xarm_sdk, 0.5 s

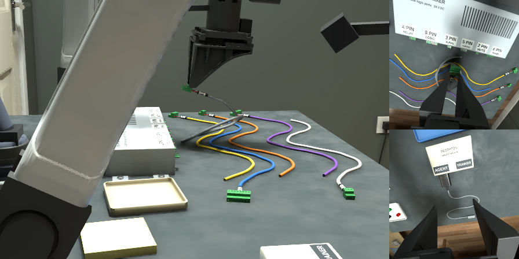R 400 -298 927, -4 -2 -100, 1 100 -2, 75. L 277 243 922, -7 3 -100, -2 100 3, 19. Camera 143 -694 1073, 14 96 -25, 99 -14 1
right.set_servo_cartesian([399.6, -298.1, 926.7, -179.1, -2.4, 179.6])
right.set_gripper_position(850)
left.set_servo_cartesian([276.6, 243.4, 922.3, 178.4, -3.9, -178.5])
left.set_gripper_position(211)

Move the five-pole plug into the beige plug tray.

right.set_servo_cartesian([399.6, -298.0, 926.6, -179.1, -2.4, 179.6])
left.set_servo_cartesian([256.7, 145.0, 945.6, 178.5, -1.8, -176.6])
left.set_gripper_position(98)
